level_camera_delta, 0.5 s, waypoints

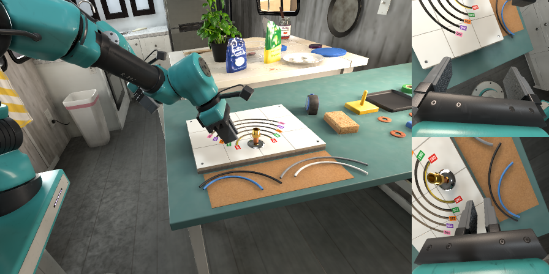R 32 334 515, 44 89 -7, -16 0 -99, 16. L -163 278 649, 60 73 -32, -35 -12 -93, 94. Camera 1327, -5 54 84, 100 10 0

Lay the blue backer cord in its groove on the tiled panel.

R490513484500503500500 L500500500
